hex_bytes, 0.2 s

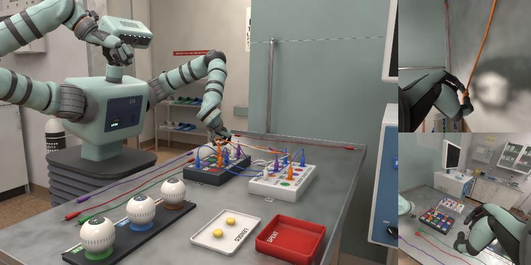R -208 4 870, 27 87 42, 85 0 -53, 10, tips 14 23 90, 15 56 91, 5 36 63. L 80 324 1239, -26 81 53, -90 0 -44, 1, tips 14 -30 90, 16 -50 91, 5 -38 52. Base. Camera 1194, 0 21 98, 100 0 0

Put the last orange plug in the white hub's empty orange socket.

800802800800800800E008008008008008008008008008007C58176A086092A882FFF7FF83C8287F57D6824800800800800800800
